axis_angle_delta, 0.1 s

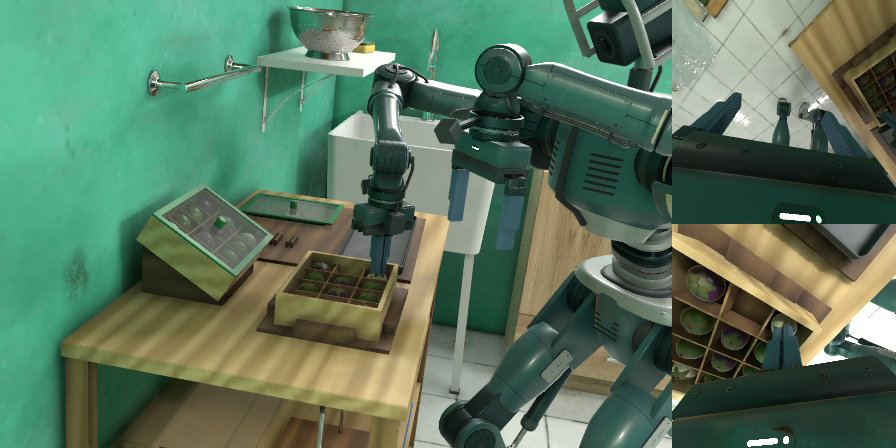R 424 -150 826, -1 0 -100, -98 -19 1, 2. L 476 223 1030, 0 0 -100, 0 -100 0, 110. Base. Camera 1053 1034 1318, -39 -87 -30, -92 38 9

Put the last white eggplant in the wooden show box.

right position: 0.0 0.0 0.0; gripper: 1.4
left position: 0.0 0.0 0.0
